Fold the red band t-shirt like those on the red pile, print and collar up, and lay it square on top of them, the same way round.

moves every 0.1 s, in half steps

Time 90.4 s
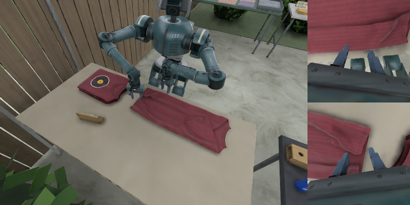C550 R475696421500600500401500514051e428616475 L527691440500600500433500574049e588626396

R498500495
hold
R500500500
L497500501
R500502496500496500500 L486500507500504500500
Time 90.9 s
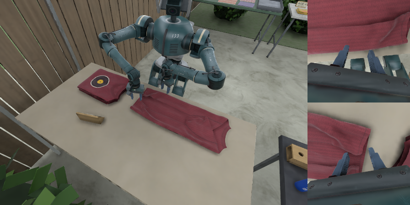C550 R475696421500600500401500514051e428616474 L527691440500600500433500575049e587626396

R498504490500492500500 L471502515500508500500
R499506488500488500500 L460504519500510500500
R499508488498486499500 L454506523500512500500
R499512488498486499500 L451510526500514500500
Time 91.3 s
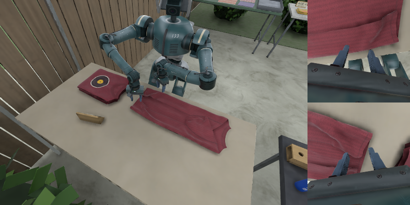C550 R474697419500600500400500506051e429617473 L519692444500600500439500579049e576628397

R498516486500484500497 L450516527500514500500
R499518488500484500500 L448520526500514500500
R500520491500484500500 L449522525499516502500e440508516
R499520493500484500500e508504493 L451524524499516502500
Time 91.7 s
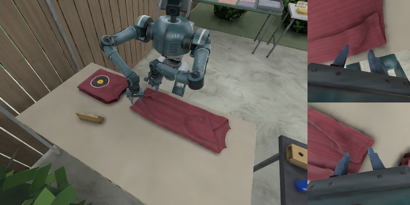C550 R474702416500600500400500492048e431620472 L506697451500600500450500587049e562630400

R501522494500486500500 L456528524502514501500
R503522495500490500500 L461534522502512501500
R501524498500492500500 L467538518499510502500
R501524498498494499500 L474536514499508502500
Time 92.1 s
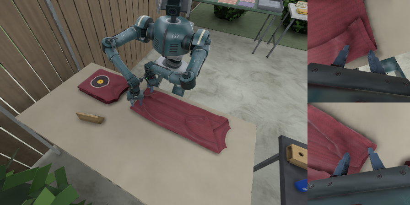C550 R474707415500600500401500485048e432622470 L498705455500600500457500591049e553635404

R501520498498496499500 L480530510500508500500
L489518506
R500502500
hold
hold
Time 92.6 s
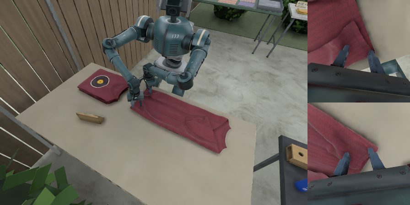C550 R474709415501600500401501483048e433624470 L496708456500600500460500592049e550638406

R500504500 L500502500
R500508500 L500506500
R501510498501498503500 L500510500
R499510497 L500512500
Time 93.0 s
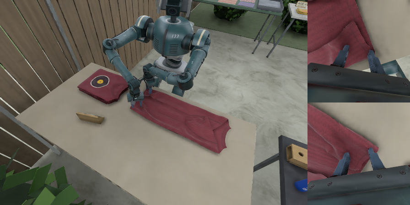C550 R474710415500600500401500483048e433624470 L496709456500600500460500592049e550638407

R498512499500500500500 L500512500
R500512500 L500510500
R500510500 L500510500500498500497
R500508500 L502508501500498500496
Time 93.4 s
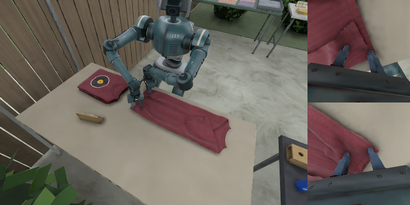C550 R474713415500600500402500483048e434626469 L496711456500600500459500591049e550640407

L500504500500500500509
hold
L500500500
hold
hold
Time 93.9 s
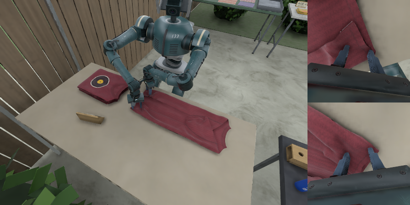C550 R474713415500600500402500483048e434626469 L496712456500600500459500591048e550640407

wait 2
R500504500 L500504500
R500506500 L500506500
R500506500 L500506500
R500506500 L500506500
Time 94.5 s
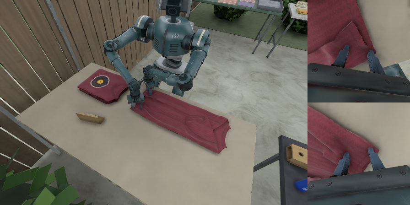C550 R474714415500600500402500483048e434627469 L496713456500600500459500591048e550640407

R500506500 L500506500
hold
R500506500
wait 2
R500506500500500500496 L500506500500500500495
R502504501 L501506498
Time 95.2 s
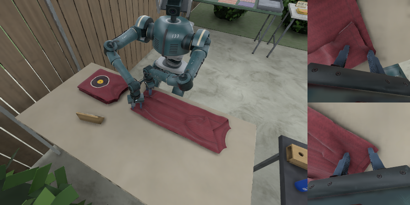C550 R474714415499600500402499483048e434627469 L496713456500600500459500591048e550641407

R504504502501500498490 L502504496500500500490
R504506502 L503504495
R504506502500500500497 L503506495500500500496
R504506502 L503506495
